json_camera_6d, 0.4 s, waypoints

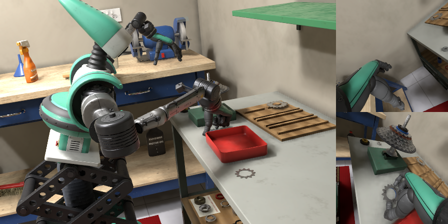R 151 70 1268, -4 91 42, 55 -33 76, 33, tips 16 15 108, 16 80 110, 6 45 63, -10 42 56, -22 42 51. L -1 -235 1713, 12 94 32, -97 18 -18, 96, tips 15 12 123, 21 -106 124, 4 -106 125, -13 -107 122, -28 -104 102. Base. Camera 1315, -12 -94 -32
{"right": {"position": [0.151, 0.070, 1.268], "rotation": [-0.831, -0.264, 0.489, 0.555, -0.331, 0.763], "gripper": 0.033, "thumb": [0.016, 0.015, 0.108], "index": [0.016, 0.080, 0.110], "middle": [0.006, 0.045, 0.063], "ring": [-0.010, 0.042, 0.056], "little": [-0.022, 0.042, 0.051]}, "left": {"position": [-0.001, -0.235, 1.713], "rotation": [0.224, 0.284, -0.932, -0.967, 0.181, -0.178], "gripper": 0.096, "thumb": [0.015, 0.012, 0.123], "index": [0.021, -0.106, 0.124], "middle": [0.004, -0.106, 0.125], "ring": [-0.013, -0.107, 0.122], "little": [-0.028, -0.104, 0.102]}, "base": [0.000, 0.000, 0.000]}

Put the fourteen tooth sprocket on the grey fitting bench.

{"right": {"position": [0.151, 0.071, 1.268], "rotation": [-0.832, -0.262, 0.490, 0.554, -0.335, 0.762], "gripper": 0.036, "thumb": [0.016, 0.013, 0.112], "index": [0.016, 0.082, 0.113], "middle": [0.006, 0.045, 0.064], "ring": [-0.010, 0.041, 0.056], "little": [-0.021, 0.041, 0.051]}, "left": {"position": [-0.001, -0.236, 1.713], "rotation": [0.225, 0.284, -0.932, -0.967, 0.181, -0.178], "gripper": 0.096, "thumb": [0.015, 0.012, 0.123], "index": [0.021, -0.106, 0.124], "middle": [0.004, -0.106, 0.125], "ring": [-0.013, -0.107, 0.122], "little": [-0.028, -0.104, 0.102]}, "base": [0.000, 0.000, 0.000]}
